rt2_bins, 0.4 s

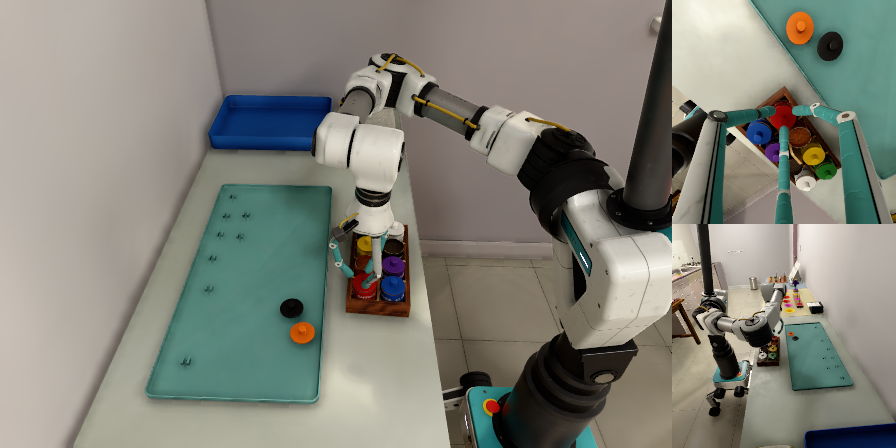R 448 -97 92, 5 -2 -100, 34 -94 4, 30, tips 0 -21 200, 19 11 199, -18 11 199. Base. Camera 482 488 753, 2 -74 -67, -100 -3 0

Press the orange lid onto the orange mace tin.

0 185 171 127 130 134 128 211 128 128 128 128 128 128 128 128 128 128 128 128
